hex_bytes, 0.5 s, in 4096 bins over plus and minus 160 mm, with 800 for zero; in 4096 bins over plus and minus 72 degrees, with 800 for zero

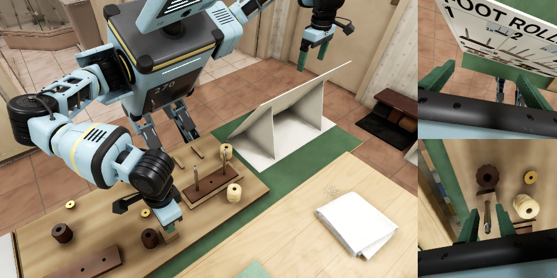R -122 607 311, 0 100 0, -58 0 82, 31. L 350 450 832, 0 100 0, -77 0 -64, 110. Base. Camera 702, -2 71 71, 100 2 0

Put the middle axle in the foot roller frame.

8087F7807800800800FFF800800800800800800000800800800
